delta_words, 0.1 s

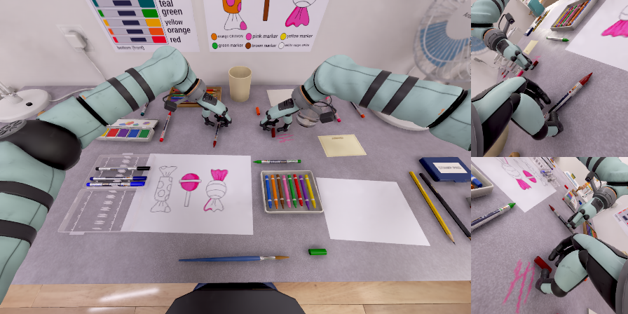R 121 378 346, 0 100 0, -99 0 10, 10, tips 14 23 90, 15 56 91, 5 37 62. L -57 378 366, 0 100 0, -100 0 10, 10, tips 14 -24 90, 14 -55 92, 6 -37 62. Base. Head 0 33. Camera 385, 0 84 55, 100 0 0

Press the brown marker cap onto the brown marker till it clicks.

R left 1 down 9 near 1 tipaway 0 close 1t499500500i500500501m500500500 L down 10 near 1 tipaway 0 open 1t500500500i500500499m500500500 B500500500
